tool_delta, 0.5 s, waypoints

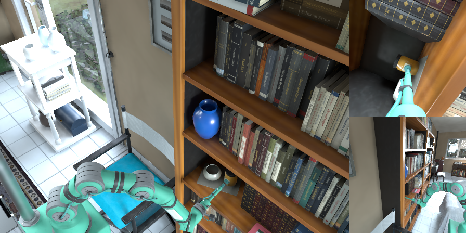R 255 1432 1039, 68 -6 73, 43 84 -33, 0. Camera 2264, -1 68 73, 100 1 0

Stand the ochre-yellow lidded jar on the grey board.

R498503499500501500500
